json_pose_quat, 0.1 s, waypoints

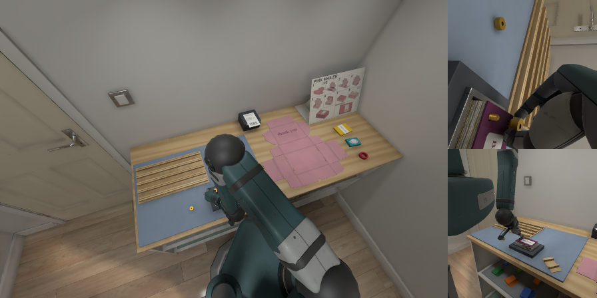R 259 378 71, 62 17 -76, -26 96 0, 6, tips 16 33 123, 15 63 125, 6 44 71. Base. Head 26 57. Camera 2 205 955, 48 24 -84, 44 -90 0
{"arm": {"position": [0.259, 0.378, 0.071], "rotation": [0.340, -0.125, 0.931, 0.045], "gripper": 0.006, "thumb": [0.016, 0.033, 0.123], "index": [0.015, 0.063, 0.125], "middle": [0.006, 0.044, 0.071]}, "base": [0.000, 0.000, 0.000], "head": [0.456, 1.001]}

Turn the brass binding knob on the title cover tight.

{"arm": {"position": [0.260, 0.378, 0.072], "rotation": [0.127, 0.087, 0.988, -0.004], "gripper": 0.000, "thumb": [0.017, 0.044, 0.120], "index": [0.018, 0.050, 0.121], "middle": [0.006, 0.044, 0.067]}, "base": [0.000, 0.000, -0.001], "head": [0.454, 1.000]}
